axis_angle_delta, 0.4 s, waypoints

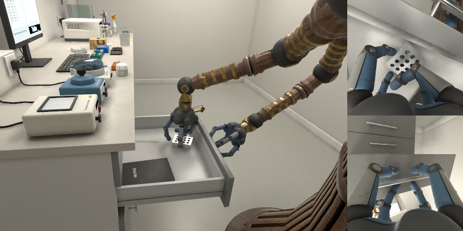R 445 -62 34, 35 91 -22, -60 40 69, 49, tips 0 -34 179, 35 0 179, 0 35 179, -35 0 179. L 602 -21 29, 0 0 -100, -92 -39 0, 15, tips 0 -34 122, 46 0 178, 0 -69 179, -44 0 178. Camera 94 798 640, 51 -74 -45, -81 -58 3

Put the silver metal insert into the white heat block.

right position: 0.0 0.0 0.0; rotation: -0.99 -0.10 -0.08 0.1; gripper: 5.0; thumb: 0.0 0.0 0.0; index: 0.0 0.0 0.0; middle: 0.0 0.0 0.1; ring: -0.1 0.0 0.0
left position: 0.0 0.1 5.5; rotation: -0.19 -0.94 -0.28 0.1; gripper: 1.6; thumb: 0.0 0.0 0.0; index: -1.3 0.0 -0.4; middle: 0.0 0.0 0.0; ring: 1.2 0.0 -0.4
